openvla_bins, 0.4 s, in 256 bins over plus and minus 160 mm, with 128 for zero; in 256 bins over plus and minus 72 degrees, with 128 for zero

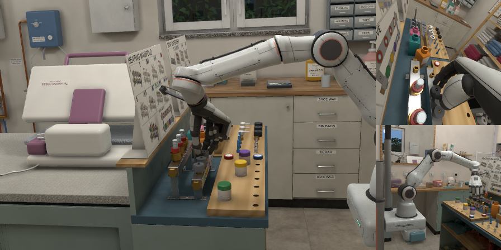R 53 83 1516, -8 95 29, 66 -17 73, 26, tips 21 44 176, 34 90 178, 9 92 178, -14 58 86, -30 57 78. Base. Camera 1435, -5 -97 -25

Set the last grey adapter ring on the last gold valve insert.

127 129 129 131 176 143 21 128 125 129 128 129 128 128 129 128 128 129 125 127 129 126 128 128 128
